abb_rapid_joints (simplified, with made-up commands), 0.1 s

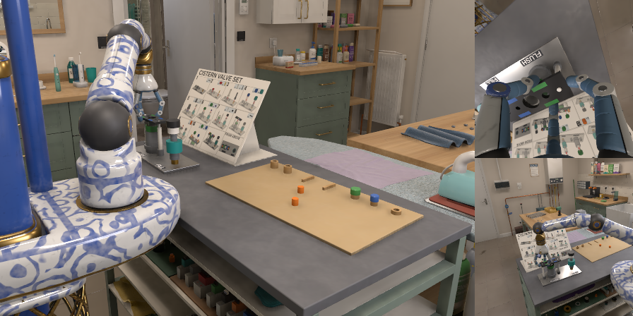R joints -58 56 2 45 -2 80 29, 381 533 132, 0 -2 -100, 85 52 -1, 50, tips 0 -34 146, 27 15 146, -29 16 146. Torso joints 584. Base. Camera -250 -947 503, 54 78 -32, 82 -57 0
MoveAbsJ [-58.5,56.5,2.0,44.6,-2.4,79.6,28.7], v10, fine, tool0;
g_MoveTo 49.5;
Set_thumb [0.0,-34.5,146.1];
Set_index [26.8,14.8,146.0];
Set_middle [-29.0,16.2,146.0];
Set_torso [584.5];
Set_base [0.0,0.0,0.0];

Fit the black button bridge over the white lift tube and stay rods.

MoveAbsJ [-58.4,56.4,2.0,44.7,-2.4,79.5,28.7], v10, fine, tool0;
g_MoveTo 34.7;
Set_thumb [0.0,-21.9,142.2];
Set_index [16.9,8.2,142.4];
Set_middle [-15.5,3.2,140.2];
Set_base [0.0,0.1,0.0];
